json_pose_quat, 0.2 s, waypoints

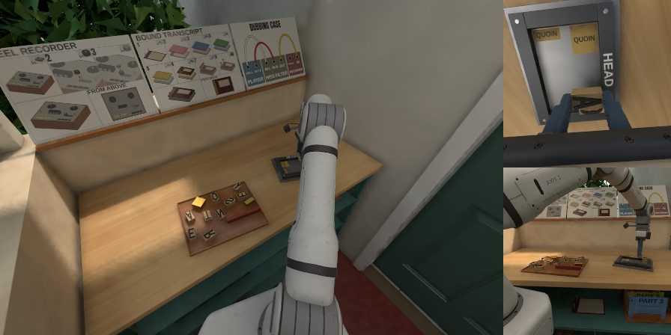R 656 -352 70, 0 1 -100, 99 -14 0, 41. Base. Camera 3 122 695, 69 -24 -68, -33 -94 0
{"arm": {"position": [0.656, -0.352, 0.070], "rotation": [0.001, -0.756, -0.654, -0.003], "gripper": 0.041}, "base": [0.000, 0.000, 0.000]}

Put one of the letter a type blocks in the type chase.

{"arm": {"position": [0.658, -0.353, 0.069], "rotation": [-0.001, -0.755, -0.656, -0.004], "gripper": 0.035}}
